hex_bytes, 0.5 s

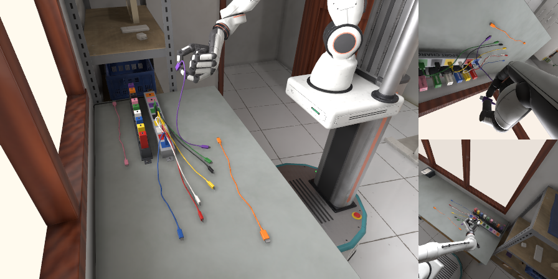R -109 394 934, -93 10 -35, 34 62 -71, 1, tips 25 49 155, 26 80 158, 9 64 89, -14 61 80, -31 60 72. Base. Camera 651, 0 61 80, 100 0 0

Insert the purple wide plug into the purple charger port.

4398347217F97AD744FF17F67FF80D8087F27F4800800800800800800800800800800800800
